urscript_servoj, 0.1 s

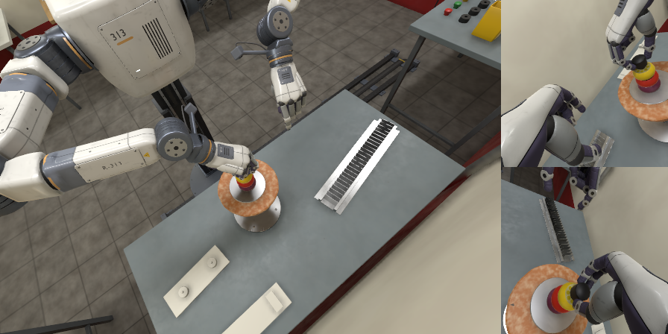R joints 93 31 -103 109 71 -45 30, 499 13 1083, 0 0 -100, 54 84 0, 22, tips 15 29 124, 23 68 125, 6 66 125, -10 41 57, -21 41 52. L joints -49 118 36 135 45 -39 72, 467 198 1125, 12 -6 -99, -91 39 -14, 39, tips 15 -10 124, 15 -83 125, 7 -44 74, -10 -41 66, -21 -39 60. Torso joints 833. Base. Camera 797 -67 1634, -45 17 -87, 58 80 -15
servoj([1.6157, 0.5459, -1.7930, 1.9077, 1.2375, -0.7825, 0.5158]) # right
rq_move(196) # right
set_thumb([0.015, 0.029, 0.124]) # right
set_index([0.023, 0.068, 0.125]) # right
set_middle([0.006, 0.066, 0.125]) # right
set_ring([-0.010, 0.041, 0.057]) # right
set_little([-0.021, 0.041, 0.052]) # right
servoj([-0.8476, 2.0642, 0.6228, 2.3615, 0.7787, -0.6729, 1.2510]) # left
rq_move(153) # left
set_thumb([0.015, -0.010, 0.124]) # left
set_index([0.015, -0.083, 0.125]) # left
set_middle([0.007, -0.044, 0.074]) # left
set_ring([-0.010, -0.041, 0.066]) # left
set_little([-0.021, -0.039, 0.060]) # left
set_torso([0.833])
set_base([0.000, 0.000, 0.0000])

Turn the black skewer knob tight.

servoj([1.5929, 0.5002, -1.7645, 1.9795, 0.9590, -1.0115, 1.0570]) # right
rq_move(234) # right
set_thumb([0.017, 0.047, 0.119]) # right
set_index([0.022, 0.059, 0.123]) # right
set_middle([0.006, 0.057, 0.122]) # right
set_little([-0.021, 0.041, 0.051]) # right
servoj([-0.8408, 2.0634, 0.6204, 2.3616, 0.7860, -0.6715, 1.2457]) # left
set_little([-0.021, -0.039, 0.059]) # left
set_base([0.000, 0.000, -0.0001])
